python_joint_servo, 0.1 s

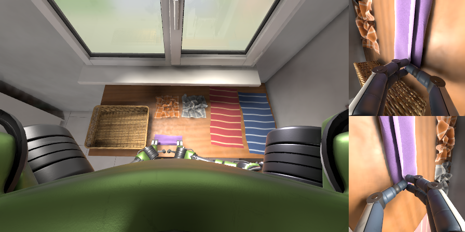R joints -69 -21 85 -4 -61 73, 254 -36 33, 69 0 -72, 72 -5 69, 0, tips 0 -8 144, 12 5 146, -12 4 147. L joints -47 -31 91 -5 -58 47, 259 142 33, 69 0 -72, -72 6 -69, 0, tips 0 7 144, 12 -4 146, -12 -3 146. Torso joints 798. Base. Head 0 69. Camera 86 0 1027, 36 0 -93, 0 -100 0
right.servo_j([-1.203, -0.362, 1.481, -0.062, -1.062, 1.273])
right.gripper.move(0.000)
right.move_thumb(0.000, -0.008, 0.144)
right.move_index(0.012, 0.005, 0.146)
right.move_middle(-0.012, 0.004, 0.147)
left.servo_j([-0.826, -0.547, 1.583, -0.084, -1.019, 0.825])
left.gripper.move(0.000)
left.move_thumb(0.000, 0.007, 0.144)
left.move_index(0.012, -0.004, 0.146)
left.move_middle(-0.012, -0.003, 0.146)
torso.move(0.798)
base.move(0.000, 0.000, 0.000)
head.move(-0.001, 1.200)

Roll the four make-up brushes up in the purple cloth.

right.gripper.move(0.017)
right.move_thumb(0.000, -0.018, 0.146)
right.move_index(0.012, 0.018, 0.146)
right.move_middle(-0.012, 0.017, 0.146)
left.servo_j([-0.831, -0.548, 1.582, -0.085, -1.018, 0.830])
left.gripper.move(0.017)
left.move_thumb(0.000, 0.019, 0.146)
left.move_index(0.012, -0.017, 0.147)
left.move_middle(-0.012, -0.018, 0.146)
